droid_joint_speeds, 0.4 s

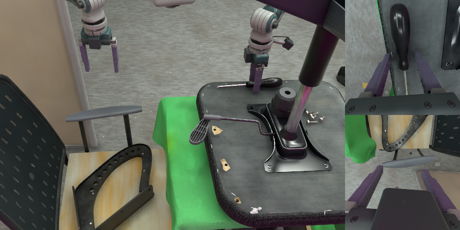R joints 70 49 -74 103 77 -94 51, 345 -207 933, 0 0 -100, 0 -100 0, 80. L joints 74 56 -89 96 77 -82 -44, 347 280 887, -1 7 -100, 100 8 0, 48. Torso joints 585. Camera 1210 28 1623, -70 -1 -72, -3 100 2

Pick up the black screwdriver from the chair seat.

[0.00, 0.00, 0.00, 0.00, 0.00, 0.00, 0.00, 0.00, -0.01, 0.01, 0.00, 0.00, 0.00, 0.01, -0.01, 0.90, 0.000]
